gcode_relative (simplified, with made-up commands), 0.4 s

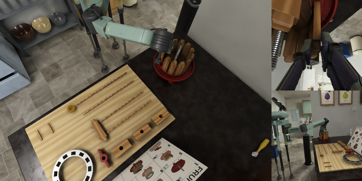R 766 56 932, -34 49 -80, -82 -57 0, 16. Base. Camera 1126 -355 1551, -34 22 -91, 53 85 0

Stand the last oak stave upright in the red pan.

G91 G1 X0.0 Y0.0 Z0.0 A0.0 B0.0 C0.0 S24.6
